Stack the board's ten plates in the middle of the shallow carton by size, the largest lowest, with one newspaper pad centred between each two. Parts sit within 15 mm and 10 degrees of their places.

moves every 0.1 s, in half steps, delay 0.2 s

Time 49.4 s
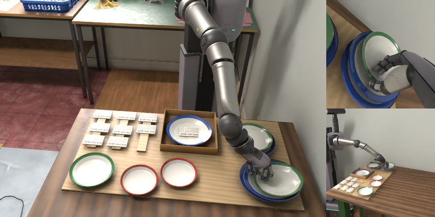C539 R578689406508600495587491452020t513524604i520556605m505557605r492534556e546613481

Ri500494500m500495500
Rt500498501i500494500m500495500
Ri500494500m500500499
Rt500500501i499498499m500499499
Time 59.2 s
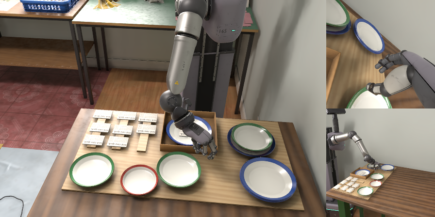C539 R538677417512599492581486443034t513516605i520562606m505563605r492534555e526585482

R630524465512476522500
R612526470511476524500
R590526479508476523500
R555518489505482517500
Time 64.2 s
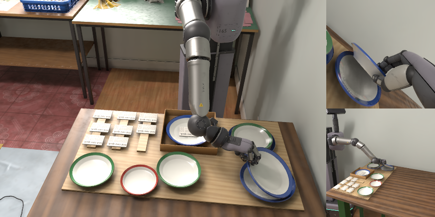C539 R571676408548585481580448469000t513536601i520547603m505547602r492536547e530605478

R498440502483500452500i498489496m499492496
R483440507483500454500m500491495
R476438511484500458500
R472442514485500464500
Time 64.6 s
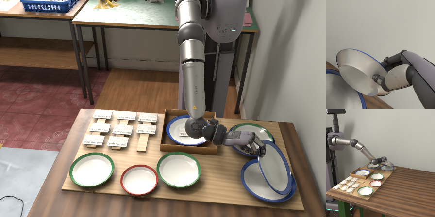C539 R574665407569567473563426475000t513537601i519548604m504548604r492536547e526607478

R466454527489500476500
R458468545
R442480570
R428488591e431434522
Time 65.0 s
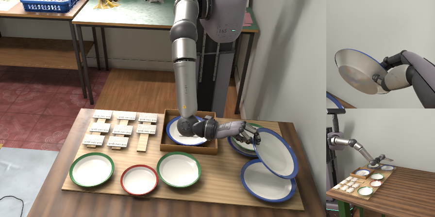C539 R569655410580551468548414482000t513537601i519547604m506548604r492536547e520605479

R417494606
R413500610
R414506612502508500500
R414512612502518500500
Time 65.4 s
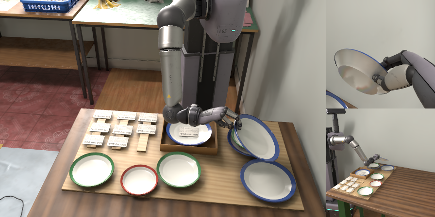C539 R557653424580550468547413482000t513537601i519547604m506548604r492536547e509594482

R414518614500526498500
R414522614500532498500
R416528612500534500500
R418534612500536500500
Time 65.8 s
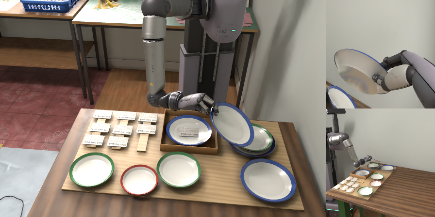C539 R542655442576550459544413477000t513537602i519547604m506548604r492536547e497586489

R419542609500536500500
R424550604500536500500
R437550587500536500500m498490494
R454546566500534500500
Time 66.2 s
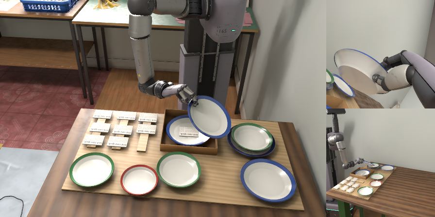C539 R528660460566550444538413468000t513537602i519547604m506548604r492536547e486586496

R473530540500524500500
hold
R497506507
hold
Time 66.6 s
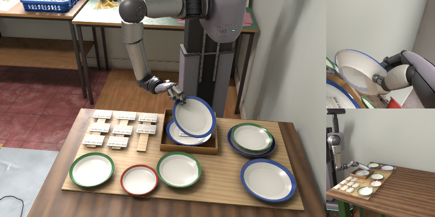C539 R520667470555550433532413462000t513537602i519547604m504548604r492536547e478593501

R502502502
Rt501511495
R502508498
R502522489
R502534487
R502542491
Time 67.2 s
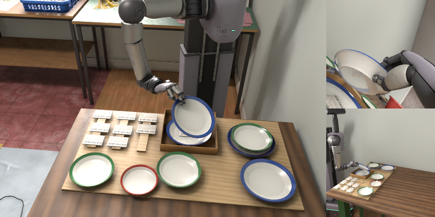C539 R520668470554550433532413461000t513537601i519547604m504548604r492536547e477594502

R500546500507500505500e494532501
R495550507519500515500
R490548510529500523500
R490544510536500530500
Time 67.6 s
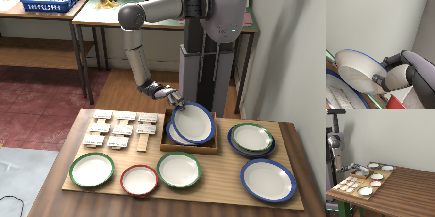C539 R520674468554551433532414461000t512537601i519547604m504548604r492536547e476600501

R493536507539500531500t500506498i499495498m500495498
R495528505539500533500t500501499i500501500m500501500
R497520505532500528500t500500499i500502500m500503500
R498512502520502519500t500499499i500503500m500504500
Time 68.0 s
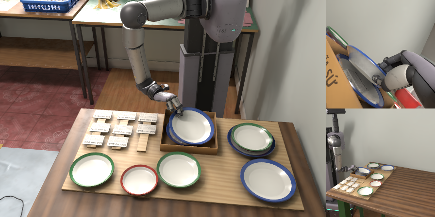C539 R518682470546569444543428446000t512535602i519546604m504546603r492536547e479596499

hold
Rm500501501
hold
hold
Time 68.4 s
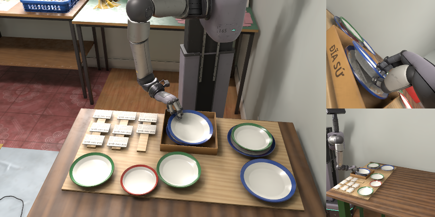C539 R517685471536582455551442436004t512532602i519549604m504550603r492536547e484590496

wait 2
Rt501502499
R504502501
Rt501503499
hold
R502500500t500503500
hold
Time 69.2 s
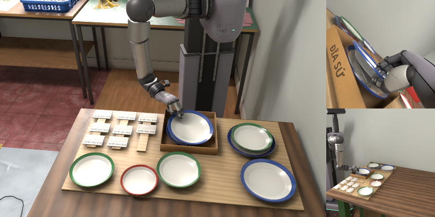C539 R517685471536582455551442436005t513533602i519549604m504550604r492536547e484590496

hold
R490502510
R479502520
R475506527
R475506527t500502499
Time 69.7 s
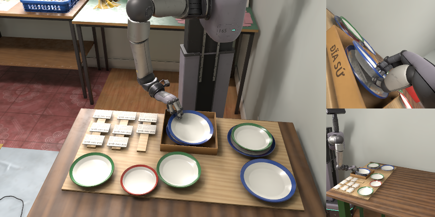C539 R517685471536582455551442436004t513533602i519549604m504550604r492536547e484590496

R484492521
R489474514502502502500t500498500i500504501m500503500
R485466509509512504500t500483502i501514501m500513501r500499504
R477472507516524511500t500473503i501521501m500522501r500498505
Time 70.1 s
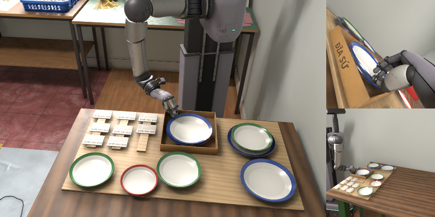C539 R513684476536582455551442436002t513535601i519549604m504550604r492536547e483591497

R459480508521534514500t500473502i501521500m501521501r500498506
R443486511525538515500r500499505
R433490513525538515500t500491500
R429496512527538513500m500502500
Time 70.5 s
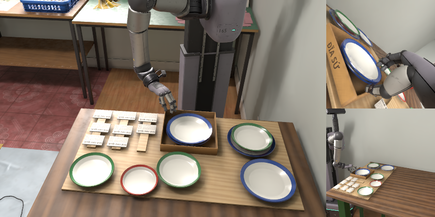C539 R508680477525587459545451425050t513509605i520571605m505572605r492534553e486582498

R429502512527538511500
R429506512529538511500
R429510512528540509500
R429514510530540508500
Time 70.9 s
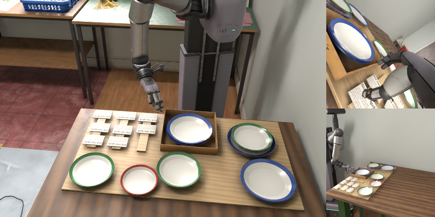C539 R495679479511594469529467410059t513503604i520575605m505575605r492533555e490575498

R429516510530540506500
R431518509529538505500
R441516509529538503500
R454514507529536501500
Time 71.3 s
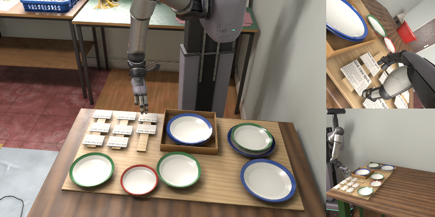C539 R483681482502599485509484402059t513503604i520575605m505575605r492533555e493572498

R474508503520526500500
R488504500
hold
hold
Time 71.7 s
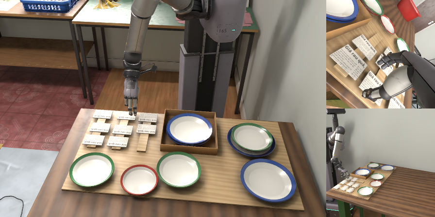C539 R475683483500600499490499400059t513503604i520575605m505575605r492533555e496571497

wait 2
R502526500500502500500
R500546500
R498556500
R496548501t500504500i500494501m500496500
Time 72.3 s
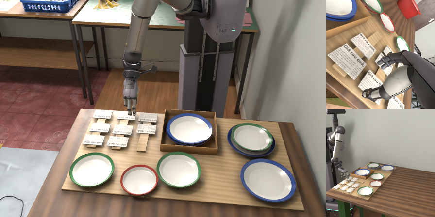C539 R475684483500600500489500401059t513503604i520575605m505575605r492533555e496571497

R496532501t500505500m500495500
R498516500t500505500i500494500m500495500
Rt500505500i500496500m500495500
Rt500504500m500496500
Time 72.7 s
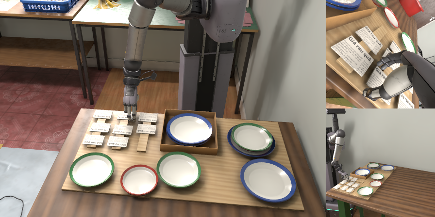C539 R474692483500600500489500401053t513506605i520571606m505572605r492533555e492578495

Rt500502500m500499500
Rt500503500i499499500r500501499
Rt500504500i499498500m500499500r500500498
hold
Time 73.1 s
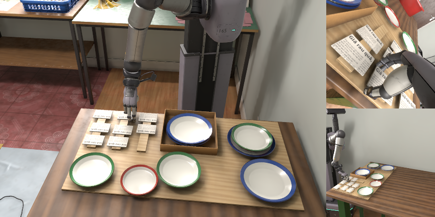C539 R474692483500600500489500401048t513508605i520568606m505569605r492534555e492579495

R502496500r500500498
R502488500
R502474500
R500456502
R509448494
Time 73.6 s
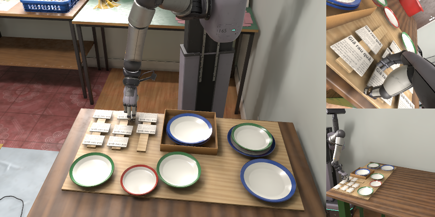C539 R474691483500600500489500401048t513509605i520568606m505569606r492534552e492578495

R524452479500500498500
R549458460
R576462442501500496500
R597466434
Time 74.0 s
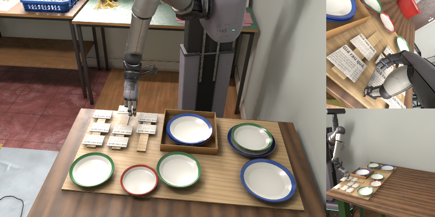C539 R476683481501600499489500401048t513509605i520568606m505569606r492534552e496571497

R611472434499498496500
R618478436499498496500
R621484442499498494500
R624490445499500494500
